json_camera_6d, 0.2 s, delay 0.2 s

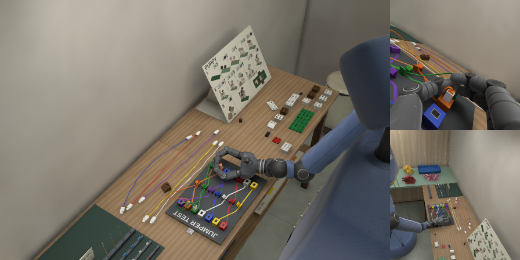R 80 131 1867, -96 -8 26, 18 -91 38, 0, tips 0 -10 161, 15 0 157, -15 15 164. Base. Camera 1445, -1 -72 -69
{"arm": {"position": [0.080, 0.131, 1.867], "rotation": [-0.204, -0.414, -0.887, 0.180, -0.907, 0.382], "gripper": 0.000, "thumb": [0.000, -0.010, 0.161], "index": [0.015, 0.000, 0.157], "middle": [-0.015, 0.015, 0.164]}, "base": [0.000, 0.000, 0.000]}

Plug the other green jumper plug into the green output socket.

{"arm": {"position": [0.081, 0.132, 1.867], "rotation": [-0.200, -0.418, -0.886, 0.181, -0.904, 0.386], "gripper": 0.011, "thumb": [0.000, -0.020, 0.159], "index": [0.015, 0.016, 0.160], "middle": [-0.015, 0.018, 0.160]}, "base": [0.000, 0.000, 0.000]}
